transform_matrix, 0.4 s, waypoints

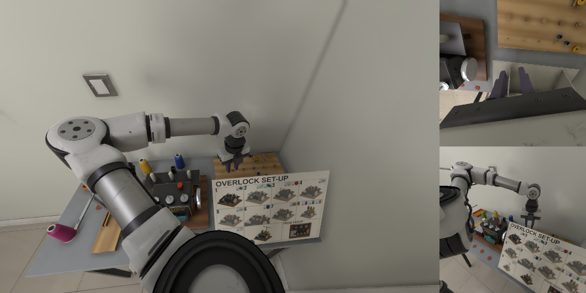R 621 -57 200, -1 0 -100, 42 -91 0, 26. Base. Camera 250 -1 715, 69 -1 -72, -1 -100 0
matrix: 0.909 0.418 -0.005 0.621 0.418 -0.909 -0.001 -0.057 -0.005 -0.001 -1.000 0.200; gripper: 0.026
base: 0.000 0.000 0.000

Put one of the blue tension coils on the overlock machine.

matrix: 0.920 0.392 0.000 0.679 0.392 -0.920 0.003 -0.163 0.001 -0.003 -1.000 0.120
